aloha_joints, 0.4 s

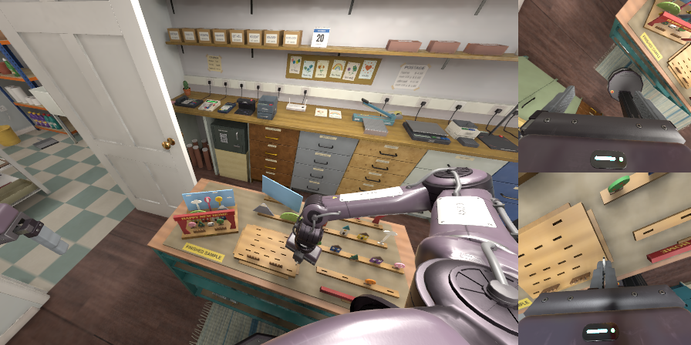R joints 69 67 -108 116 -59 -22 12, 320 -268 86, 0 0 -100, -85 -53 0, 2. L joints -15 135 21 112 -70 39 134, 419 344 431, 0 0 -100, -1 -100 0, 110. Torso joints 894. Base. Head -22 42. Camera 120 -20 776, 69 -29 -67, -38 -93 0
[-0.270, 2.363, 0.359, 1.962, -1.217, 0.678, 2.339, 1.00, 1.208, 1.165, -1.881, 2.020, -1.026, -0.389, 0.201, 0.02, 0.894, 0.000, 0.000, 0.000, -0.388, 0.735]

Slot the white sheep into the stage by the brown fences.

[-0.267, 2.362, 0.360, 1.966, -1.219, 0.678, 2.341, 1.00, 1.200, 0.869, -1.778, 1.844, -1.140, -0.353, 1.169, 0.00, 0.894, 0.000, 0.000, 0.000, -0.387, 0.735]
